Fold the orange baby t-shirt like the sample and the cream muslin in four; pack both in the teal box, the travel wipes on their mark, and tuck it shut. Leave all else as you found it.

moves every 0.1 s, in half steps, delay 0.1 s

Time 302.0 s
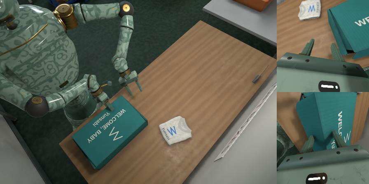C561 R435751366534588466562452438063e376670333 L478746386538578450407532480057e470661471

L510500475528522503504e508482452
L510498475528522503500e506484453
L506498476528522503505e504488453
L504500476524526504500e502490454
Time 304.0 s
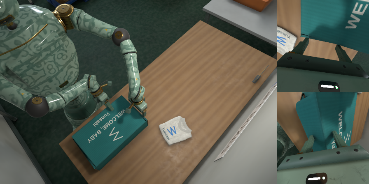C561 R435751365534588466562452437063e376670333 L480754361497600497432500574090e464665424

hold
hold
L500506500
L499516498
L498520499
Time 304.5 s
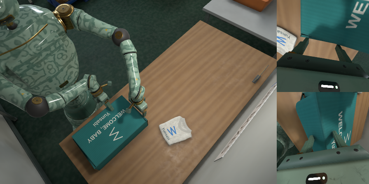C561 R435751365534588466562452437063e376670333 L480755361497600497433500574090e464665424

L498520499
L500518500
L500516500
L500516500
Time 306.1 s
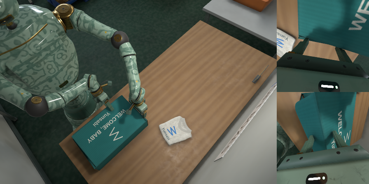C561 R436749365533588466561453436064e376669333 L480758361496600497433500574090e463669422

R509488494
R509490494
R507490494502500501500
R507490494 L500514500
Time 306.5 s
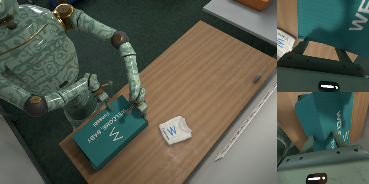C561 R436747364532588465560453435064e376668333 L480758361496600497433500574090e463669422

R506490492
R508490492502500499500
R508492492502500501500
R507492494503500503500
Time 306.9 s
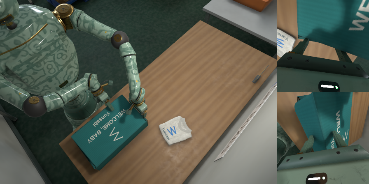C561 R437745364531589467561455434064e376667332 L480758361496600497433500574090e463669422

R507490494503500503500
R509490494503500503500
R508492492503502503500
R508492492504502501500
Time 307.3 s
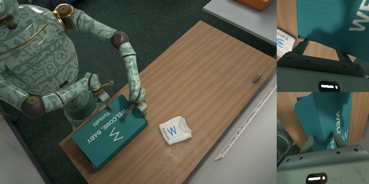C561 R438743363528591470562459433064e376665331 L480758361496600497433500574090e463669422

R510494491504500501500
R510496489503500503500
R510496489503500503500
R512498489503500503500
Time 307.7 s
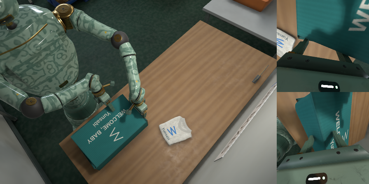C561 R439742362525593473563463432064e375665330 L480758361496600497433500574090e463669422

R512502489505500503500
R510504489505500503500
R510506489505500503500
R508506490503500503500
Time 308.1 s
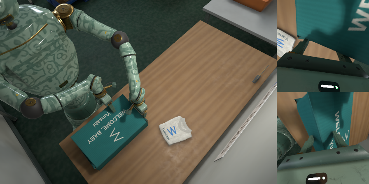C561 R440741360522595476564467430064e375665329 L480758361496600497433500574090e463669422

R506506492
hold
hold
hold
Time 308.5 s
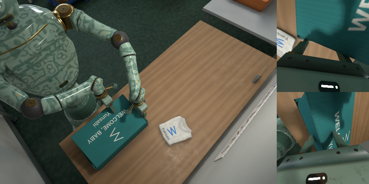C561 R441742360520595478565470430064e375666330 L480758361496600497433500574090e463669422

R505502495
R506502492
R508504492
R508506492497500497500
R506510492495500495500
R505512495495500495500
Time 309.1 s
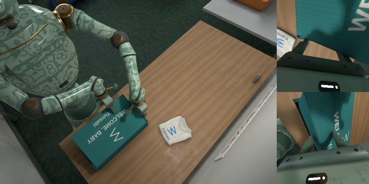C561 R441742359521595478564470430064e375666330 L480758361496600497433500574090e463669422

R503512495495500495500
R503510495495500495500
R503510495495500495500
R503508495495500497500
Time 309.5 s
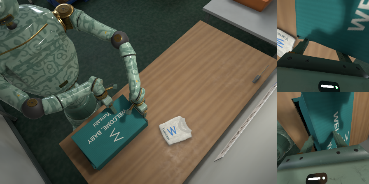C561 R441744359523594475564466431064e375667330 L480758361496600497433500574090e463669422

hold
hold
R505504495
R503506495497500497500
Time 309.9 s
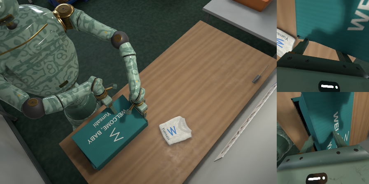C561 R441745359524593474563464431064e375668330 L480758361496600497433500574090e463669422

R503508497
R503510497495500495500
R503512497493500496500
R501512498493500496500
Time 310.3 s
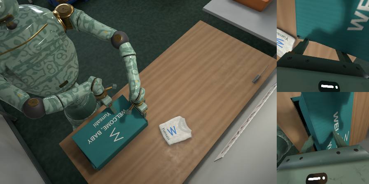C561 R441746360526592472562462432064e375668331 L480758361496600497433500574090e463669422

R503512497494500493500
R503514497494500493500
R503512497494500493500
R503512497495500495500
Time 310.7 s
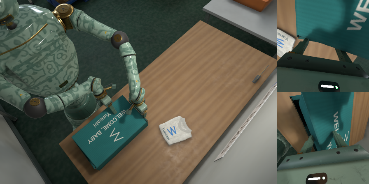C561 R440748360529590469561457433064e375670332 L480758361496600497433500574090e463669422

R503512497495500495500
R503514497492500494500
R503512497492500494500
R503510497495500495500
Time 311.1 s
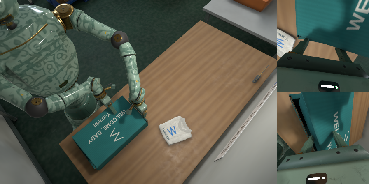C561 R440751360532588465560453435064e375671333 L480758361496600497433500574090e463669422

R503508497497500497506
R501506498500502500500
R500504500505500503510
R499502502508500508500
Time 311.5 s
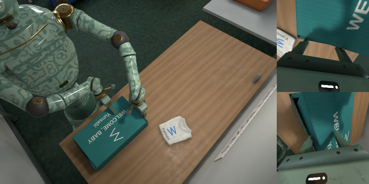C561 R440752361532588465559452435080e375672334 L480758361496600497433500574090e463669422

R495502505511500512510
R492500510513500511500
R492500510514500513506
R492502508514500513500
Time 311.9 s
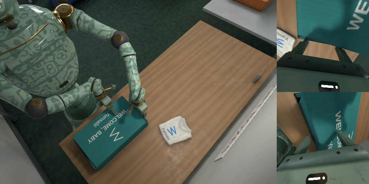C561 R438752362525593473563463432096e375672332 L480758361496600497433500574090e463669422

R494502508514500513500
R495504505514500513500
R497506505513500511500
R497508503513500509500
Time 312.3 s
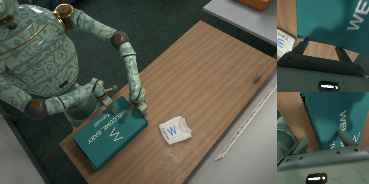C561 R437752364516597482566476429096e374673332 L480758361496600497433500574090e463669422

R497512503511500510500
R498514501511500510500
R498514501511500510500
R500514500508502508500
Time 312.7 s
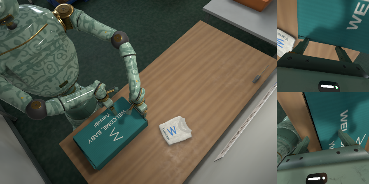C561 R436754365510599490567486427096e374675332 L480758361496600497433500574090e463669422

R500512500506502507500
R499512498503500505500 L501512502
R499510498503500503500
R499506498503500503500
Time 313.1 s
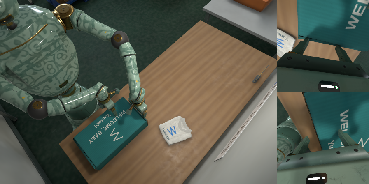C561 R436756365506600494567491427096e374677333 L480758361496600497433500574090e463669422

L500514500
hold
hold
hold
R501506498
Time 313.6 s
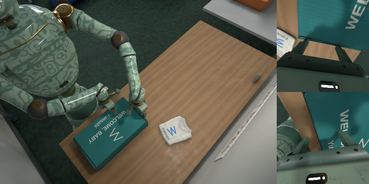C561 R436756365505600495567493426096e374677333 L480758361496600497433500574090e463669422

hold
R500508500
R500510500
R501510498
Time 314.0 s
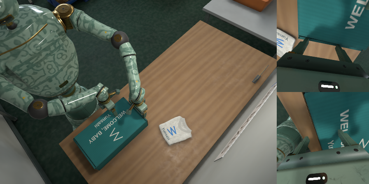C561 R436757365505600495567493426096e374677334 L480758361496600497433500574090e463669422

R501508498
R501508498
R500508500
R500508500
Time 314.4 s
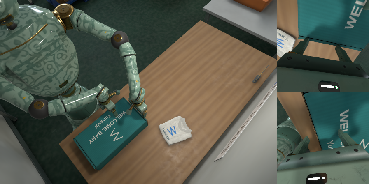C561 R436758365505600495567493427096e374678334 L480758361496600497433500574090e463669422

R500508500
hold
R502506499
R502506499
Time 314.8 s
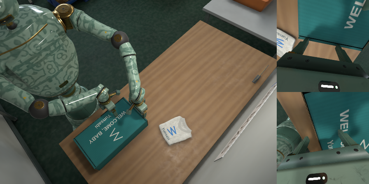C561 R436759365505600495567492426096e373679335 L480758361496600497433500574090e463669422

R502506499
hold
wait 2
R500498500
R500496500
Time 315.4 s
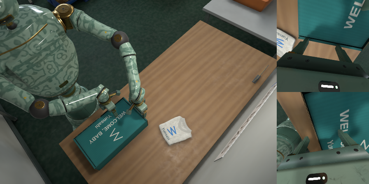C561 R436760365505600494567492426096e373680335 L480758361496600497433500574090e463669422

R501490498
R502486499
R502484499e504482493
R500482500e504482493
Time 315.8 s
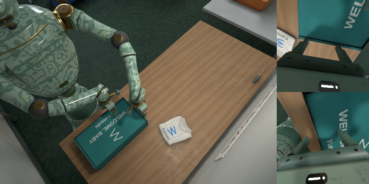C561 R436758365505600495567493426096e373678334 L480758361496600497433500574090e463669422

R500478500
R500478500500500500500 L501512502
R500480500
R502482499
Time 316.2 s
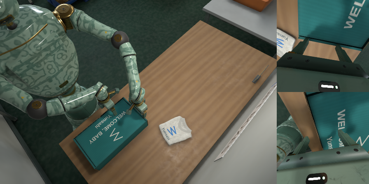C561 R435754365505600495567493426096e374675332 L480758361496600497433500574090e463669422

R502486499 L501514502
R500490500
R500494500
hold
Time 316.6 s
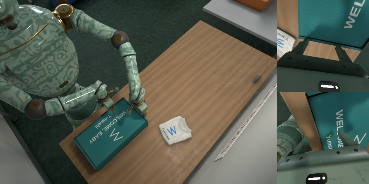C561 R435751365505600494567493426096e374673331 L480758361496600497433500574090e463669422

hold
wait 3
R504502501
hold
hold
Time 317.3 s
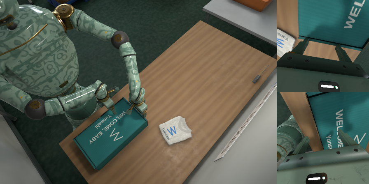C561 R436750365505600494567493426096e374673332 L480758361496600497433500574090e463669422

hold
R498490499500500500503 L501504502
R494478500500500500505 L501492504501500498505
R487466499500502500500 L502472508501498496500
